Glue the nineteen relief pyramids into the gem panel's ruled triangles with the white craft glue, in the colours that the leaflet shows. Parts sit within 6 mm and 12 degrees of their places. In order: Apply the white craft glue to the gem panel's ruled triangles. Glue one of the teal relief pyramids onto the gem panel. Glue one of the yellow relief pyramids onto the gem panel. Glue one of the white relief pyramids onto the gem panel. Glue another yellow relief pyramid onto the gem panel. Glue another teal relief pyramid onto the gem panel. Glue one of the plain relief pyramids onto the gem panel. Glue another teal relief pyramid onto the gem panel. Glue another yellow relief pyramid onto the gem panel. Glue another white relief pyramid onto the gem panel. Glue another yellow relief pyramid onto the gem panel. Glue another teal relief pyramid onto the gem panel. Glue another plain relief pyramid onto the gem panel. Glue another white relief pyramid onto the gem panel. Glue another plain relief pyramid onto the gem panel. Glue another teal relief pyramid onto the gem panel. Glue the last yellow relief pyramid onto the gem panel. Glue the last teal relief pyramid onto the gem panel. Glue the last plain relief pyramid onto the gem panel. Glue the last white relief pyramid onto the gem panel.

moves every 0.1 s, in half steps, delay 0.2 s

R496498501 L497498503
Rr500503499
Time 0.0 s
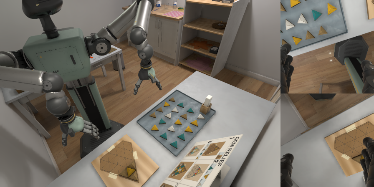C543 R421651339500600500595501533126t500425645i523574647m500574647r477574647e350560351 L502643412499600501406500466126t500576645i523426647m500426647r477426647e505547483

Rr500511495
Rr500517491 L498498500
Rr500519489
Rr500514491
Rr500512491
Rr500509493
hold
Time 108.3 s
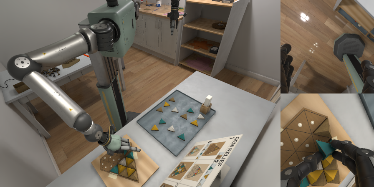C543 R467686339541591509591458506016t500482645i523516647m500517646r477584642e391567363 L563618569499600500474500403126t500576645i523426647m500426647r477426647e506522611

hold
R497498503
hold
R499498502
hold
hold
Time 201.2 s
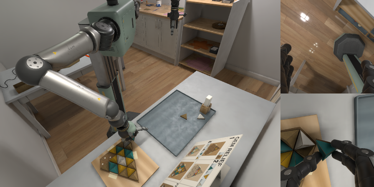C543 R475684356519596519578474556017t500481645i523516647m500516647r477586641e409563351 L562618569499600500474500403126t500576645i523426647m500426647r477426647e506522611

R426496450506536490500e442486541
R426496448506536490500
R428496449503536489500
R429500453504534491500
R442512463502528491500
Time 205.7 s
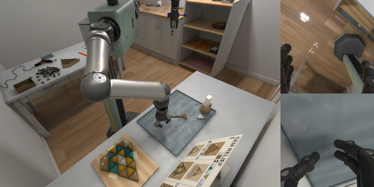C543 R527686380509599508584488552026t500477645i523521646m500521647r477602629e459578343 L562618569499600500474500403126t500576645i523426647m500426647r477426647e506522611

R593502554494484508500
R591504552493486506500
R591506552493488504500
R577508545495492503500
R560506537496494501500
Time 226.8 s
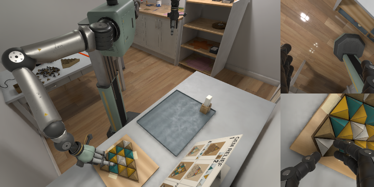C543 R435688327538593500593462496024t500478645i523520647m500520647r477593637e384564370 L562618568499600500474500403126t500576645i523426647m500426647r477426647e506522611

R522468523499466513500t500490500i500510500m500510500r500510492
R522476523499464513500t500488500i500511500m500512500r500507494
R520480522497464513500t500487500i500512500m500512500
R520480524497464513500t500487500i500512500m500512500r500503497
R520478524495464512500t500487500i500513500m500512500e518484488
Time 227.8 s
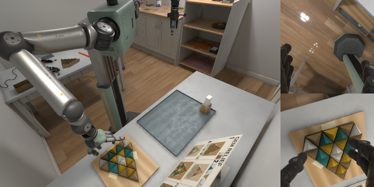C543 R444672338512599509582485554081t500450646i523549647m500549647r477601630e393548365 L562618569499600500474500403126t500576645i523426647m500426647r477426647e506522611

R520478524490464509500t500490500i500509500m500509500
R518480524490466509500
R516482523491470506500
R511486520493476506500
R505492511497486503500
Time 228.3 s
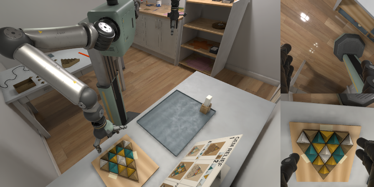C543 R450667345502600502561497579108t500436645i523563647m500562647r477603629e397545363 L563618569499600500474500403126t500576645i523426647m500426647r477426647e506521611

hold
R498498500
hold
hold
hold
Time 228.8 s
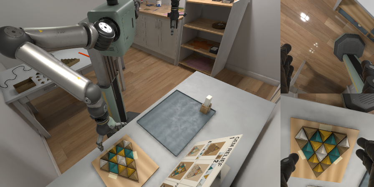C543 R451665346500600500554500584110t500435645i523563647m500563647r477603629e398544362 L562618569499600500474500403126t500576645i523426647m500426647r477426647e506521611

hold
hold
hold
hold
hold
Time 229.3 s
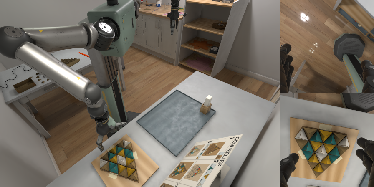C543 R451665346500600500554500584110t500435645i523563647m500563647r477603629e398544362 L563618569499600500474500403126t500576645i523426647m500426647r477426647e506522611

hold
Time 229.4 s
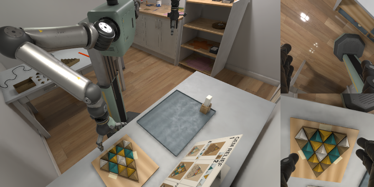C543 R451665346500600500554500584110t500435645i523563647m500563647r477603629e398544362 L563618569499600500474500403126t500576645i523426647m500426647r477426647e506522611

hold
hold
hold
hold
hold
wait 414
done
